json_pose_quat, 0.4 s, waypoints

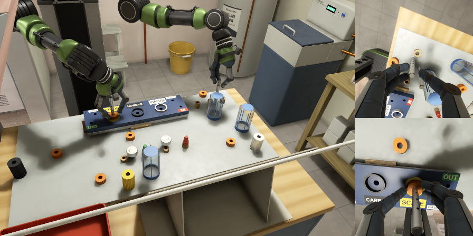R 442 119 74, 2 0 -100, 26 -97 1, 29, tips 0 -23 146, 12 23 147, -12 24 147. L 400 545 119, 0 0 -100, 95 31 0, 18, tips 0 18 145, 12 -17 147, -12 -17 147. Base. Camera 1228 108 722, -72 23 -66, 27 96 5
{"right": {"position": [0.442, 0.119, 0.074], "rotation": [0.003, 0.992, 0.129, 0.008], "gripper": 0.029, "thumb": [0.000, -0.023, 0.146], "index": [0.012, 0.023, 0.147], "middle": [-0.012, 0.024, 0.147]}, "left": {"position": [0.400, 0.545, 0.119], "rotation": [0.001, -0.587, -0.810, 0.001], "gripper": 0.018, "thumb": [0.000, 0.018, 0.145], "index": [0.012, -0.017, 0.147], "middle": [-0.012, -0.017, 0.147]}, "base": [0.000, 0.000, 0.000]}

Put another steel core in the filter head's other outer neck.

{"right": {"position": [0.451, 0.114, 0.131], "rotation": [0.004, 0.995, 0.100, 0.007], "gripper": 0.052, "thumb": [0.000, -0.035, 0.146], "index": [0.012, 0.034, 0.147], "middle": [-0.012, 0.035, 0.147]}, "left": {"position": [0.399, 0.545, 0.090], "rotation": [0.001, -0.588, -0.809, 0.001], "gripper": 0.004, "thumb": [0.000, 0.010, 0.145], "index": [0.012, -0.010, 0.147], "middle": [-0.012, -0.010, 0.147]}}
